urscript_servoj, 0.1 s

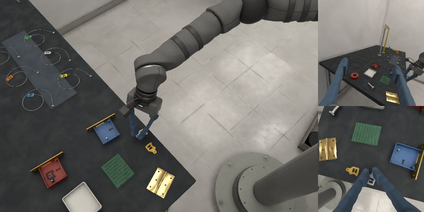R joints 79 11 -96 53 -100 66 -49, 687 13 33, 14 37 -92, 94 -34 0, 8. L joints 36 99 -68 137 118 42 119, 506 362 273, 97 -24 -7, -24 -97 -1, 124. Camera 582 325 799, 6 -48 -87, -99 -12 0
servoj([1.3732, 0.1875, -1.6790, 0.9297, -1.7467, 1.1536, -0.8600]) # right
rq_move(238) # right
servoj([0.6361, 1.7240, -1.1788, 2.3930, 2.0668, 0.7339, 2.0719]) # left
rq_move(0) # left

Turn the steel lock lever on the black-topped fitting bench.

servoj([1.3722, 0.2134, -1.6875, 1.0126, -1.8328, 1.0699, -0.5406]) # right
rq_move(236) # right
servoj([0.6359, 1.7238, -1.1786, 2.3933, 2.0679, 0.7345, 2.0705]) # left
